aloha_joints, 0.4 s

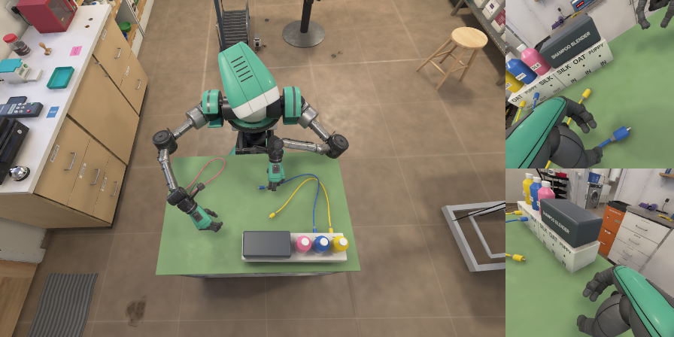R joints 114 49 -82 76 112 -60 3, 678 -160 77, -15 38 -91, 88 47 5, 28, tips 15 25 124, 23 68 125, 7 69 125, -10 40 66, -21 39 60. L joints 94 45 -58 133 55 -103 80, 494 85 54, 5 -11 -99, -99 -9 -4, 28, tips 15 -25 124, 23 -68 125, 6 -69 125, -10 -40 66, -21 -39 59. Torso joints 90. Base. Camera 944 59 1120, -45 -5 -89, 0 100 -6
[1.633, 0.781, -1.005, 2.323, 0.952, -1.805, 1.401, 0.29, 0.015, -0.025, 0.124, 0.023, -0.068, 0.125, 0.006, -0.069, 0.125, -0.010, -0.040, 0.066, -0.021, -0.039, 0.059, 1.993, 0.849, -1.430, 1.334, 1.955, -1.055, 0.061, 0.30, 0.015, 0.025, 0.124, 0.023, 0.068, 0.125, 0.007, 0.069, 0.125, -0.010, 0.040, 0.066, -0.021, 0.039, 0.060, 0.090, 0.000, 0.000, 0.000]

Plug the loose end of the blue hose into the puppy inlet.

[1.563, 0.757, -1.087, 2.329, 0.828, -1.760, 1.440, 0.29, 0.015, -0.025, 0.124, 0.023, -0.068, 0.125, 0.006, -0.068, 0.125, -0.010, -0.040, 0.066, -0.021, -0.039, 0.060, 1.993, 0.849, -1.430, 1.334, 1.956, -1.055, 0.061, 0.30, 0.015, 0.025, 0.124, 0.023, 0.068, 0.125, 0.007, 0.068, 0.125, -0.010, 0.040, 0.066, -0.021, 0.039, 0.060, 0.090, 0.000, 0.000, 0.000]
